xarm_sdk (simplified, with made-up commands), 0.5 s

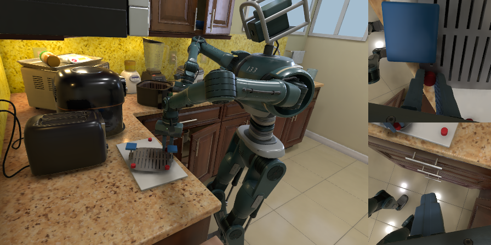R 359 -143 149, 27 34 -90, 78 -62 0, 0. L 446 62 34, 4 0 -100, 95 -30 4, 17. Base. Camera 577 883 549, -21 -88 -42, -98 20 8
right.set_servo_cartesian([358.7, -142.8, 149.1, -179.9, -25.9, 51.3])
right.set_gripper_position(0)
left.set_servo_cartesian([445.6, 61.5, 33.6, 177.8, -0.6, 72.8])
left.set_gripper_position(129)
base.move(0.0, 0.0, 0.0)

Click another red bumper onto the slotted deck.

right.set_servo_cartesian([361.9, -142.8, 147.7, -179.7, -25.8, 51.3])
right.set_gripper_position(2)
left.set_servo_cartesian([447.8, 61.7, 31.6, 177.8, -0.6, 72.8])
left.set_gripper_position(0)
base.move(0.1, 0.0, 0.0)
